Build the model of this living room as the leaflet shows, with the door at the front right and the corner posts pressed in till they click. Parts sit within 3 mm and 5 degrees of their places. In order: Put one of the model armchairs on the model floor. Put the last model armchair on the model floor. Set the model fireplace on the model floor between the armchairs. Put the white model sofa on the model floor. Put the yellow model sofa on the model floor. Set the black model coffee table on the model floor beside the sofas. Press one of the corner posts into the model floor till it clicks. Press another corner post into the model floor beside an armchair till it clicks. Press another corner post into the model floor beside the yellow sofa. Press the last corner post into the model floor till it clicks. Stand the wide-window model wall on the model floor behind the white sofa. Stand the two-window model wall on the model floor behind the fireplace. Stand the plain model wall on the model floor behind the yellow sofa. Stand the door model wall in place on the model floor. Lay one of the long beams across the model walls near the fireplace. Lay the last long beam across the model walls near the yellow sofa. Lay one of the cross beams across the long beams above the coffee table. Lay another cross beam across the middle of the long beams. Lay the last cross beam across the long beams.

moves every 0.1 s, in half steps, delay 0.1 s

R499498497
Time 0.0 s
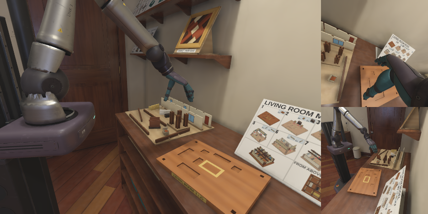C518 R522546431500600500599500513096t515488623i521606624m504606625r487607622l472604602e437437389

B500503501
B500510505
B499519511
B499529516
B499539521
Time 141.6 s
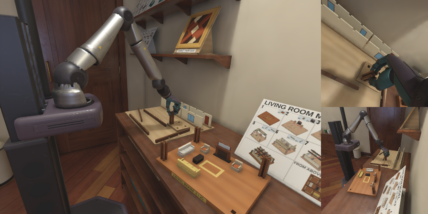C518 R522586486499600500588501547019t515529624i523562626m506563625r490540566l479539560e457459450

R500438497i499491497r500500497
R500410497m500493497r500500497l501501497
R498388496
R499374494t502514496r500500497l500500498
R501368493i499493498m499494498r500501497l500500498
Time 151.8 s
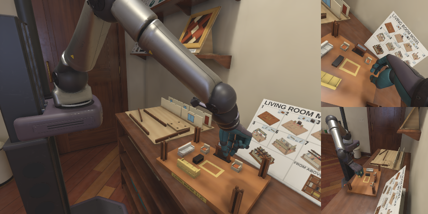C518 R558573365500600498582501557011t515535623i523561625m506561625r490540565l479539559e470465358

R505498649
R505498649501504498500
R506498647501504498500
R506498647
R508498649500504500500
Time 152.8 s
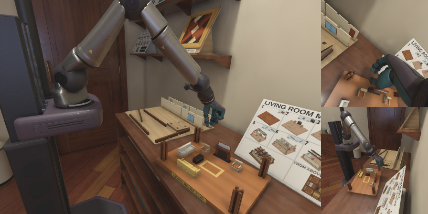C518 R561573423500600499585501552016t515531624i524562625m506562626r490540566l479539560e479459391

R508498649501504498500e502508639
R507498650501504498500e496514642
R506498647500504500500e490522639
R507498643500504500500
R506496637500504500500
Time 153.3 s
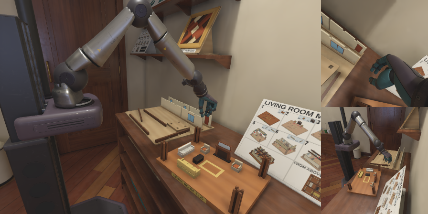C518 R563573452500600500587500550016t515531624i524562625m506562626r490540566l479539560e479461417

R506496619501504498500
R503496599
R503498571
R500498548
R500498526
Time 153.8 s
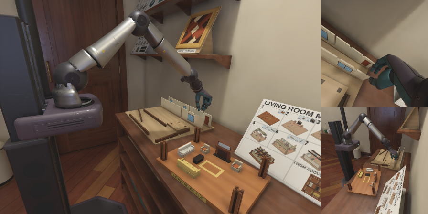C518 R564573474500600500588500548016t515531624i524562625m506562626r490540566l479539560e476466437

hold
R500498503
hold
hold
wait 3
R499500494500502500500
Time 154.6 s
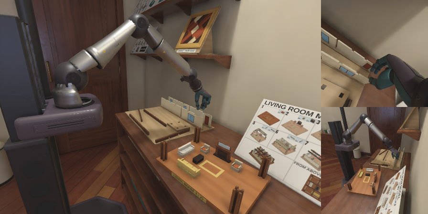C518 R564573479500600500588500548016t515531624i524562625m506562626r490540566l479539560e475467440

hold
hold
hold
B500501500
B500510500
B500525500
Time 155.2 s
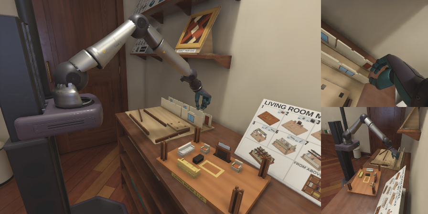C518 R564573479500600500588500547016t515531624i524562625m506562626r490540566l479539560e475468440

B500538500
B500542500
B500536500
B500521500
hold
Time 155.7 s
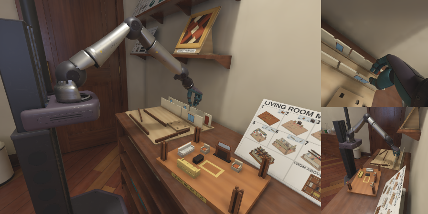C518 R556573495500600500588500547016t515531624i524562625m506562626r490540566l479539560e467468455

hold
hold
hold
hold
hold
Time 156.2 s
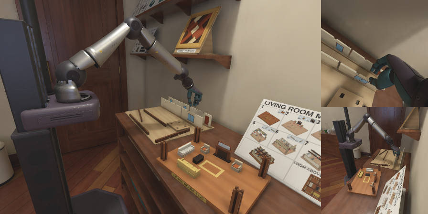C518 R556573495500600500588500547016t515531624i524562625m506562626r490540566l479539560e466468456

hold
hold
R497506498
R497516498
R495530496
R498538496
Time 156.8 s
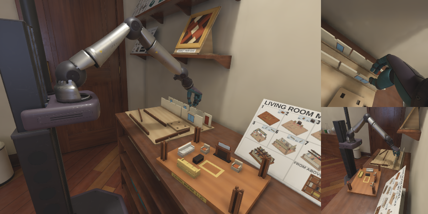C518 R555573495500600500588500547016t515531624i524562625m506562626r490540566l479539560e466468457

R498534496
R500524497
R498514499
hold
hold
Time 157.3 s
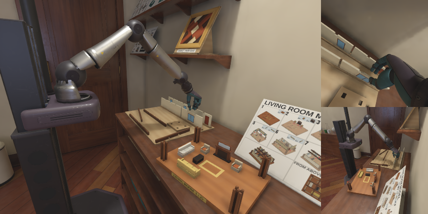C518 R555580495500600500588500547016t515531624i524562625m506562626r490540566l479539560e469471456

hold
hold
R500510497500498500500
R498520499
R498536499
R498542499t500505500i500495500m500494500
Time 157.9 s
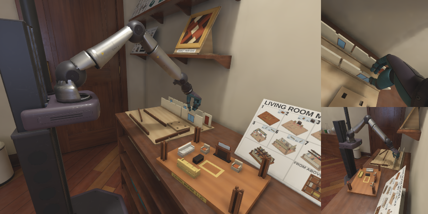C518 R555582495500600500588500547016t515531624i524562625m506562626r490540566l479539560e470472456

R498542499
R500532497t500505500i500495500m500494500
R500520497t500504500i500495500m500494499
Rt500504500i500495500m500494500
Rt500499500i500494500m500499500
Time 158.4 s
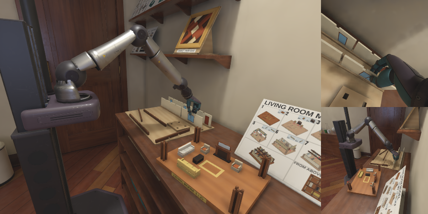C518 R555589495500600500588500548004t515536624i524556626m506555626r490540566l479539560e473476455

Rt500505498i499499499m500498498
Rt501511496i498497498m499496497r500500498l500501498
R498496499t502517494i498496497m499494496r500500497l501500497
R498486499t502515495i499494497l501500497
R498472499m500493497r500500497l501501497
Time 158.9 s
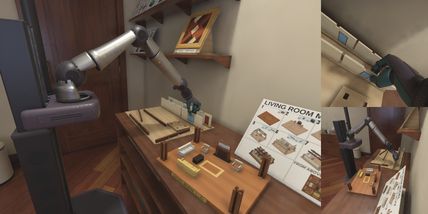C518 R555590495500600500588500548002t515537624i523554625m506554625r490540564l479539558e473476455

R498456499r500500497l501501498
R498446496l500500498
R498450493i498494498r500500497l500500498
R497458485502504501500
R489464469502514501500r500501497l500501498
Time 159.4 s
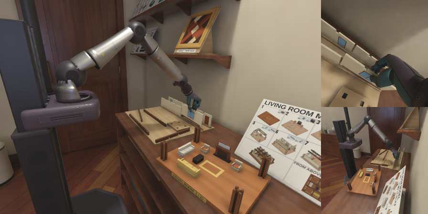C518 R555583495500600500588500548001t515538624i524554625m507554625r490540561l479540555e470472455

R484462449500524500500
R476456427500534500500
R470450412500540500500r500501499l500501499
R465446402500546500500
R465442396500548500500
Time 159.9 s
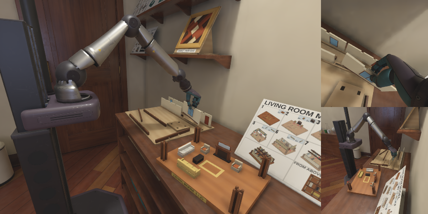C518 R552575485500600500594500533001t515538624i523555625m507554625r490541557l478541552e463464456

R465442396500550500500r500501499l500500499
R465442396500550500500
R465442396499548502500
R465442396499548502500
R466442394500548500500
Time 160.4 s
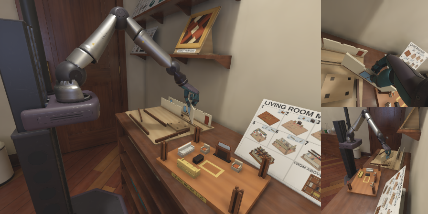C518 R545564465500600501600500501001t515538624i523555625m507554625r490542556l478541551e449456462

R465444396498550499500e444500545
R465444396498550499500e450506544
R465442396499548502500e455510541
R465442396499548502500e463512534
R465442396499548502500
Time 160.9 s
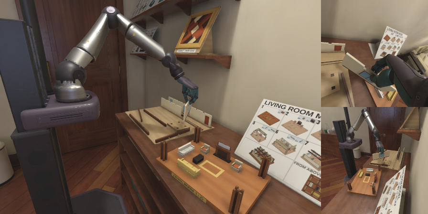C518 R540554447501600501596500471001t515538624i523555625m507554625r490542556l478541551e438455469

R465442396500550500500
R465444396500550500500t501513495m499493496r499501499
R465448399500548500500
R467458403499544502500
R473494418499538502500
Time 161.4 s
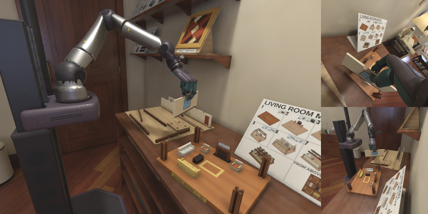C518 R532542425500600501579500439001t515538624i523555625m506554625r490543556l478541551e434457473

R478536434499530502500
R484574452500522500500
R489594469498514499500
R494596482
R495586491
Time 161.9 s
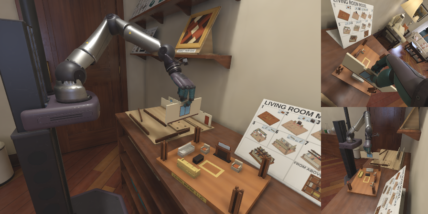C518 R528548413500600500565500424001t515538624i523555625m506554625r489543556l478541551e440462475

R497564495500502500500
R497542498t500512496
R500524497
hold
hold
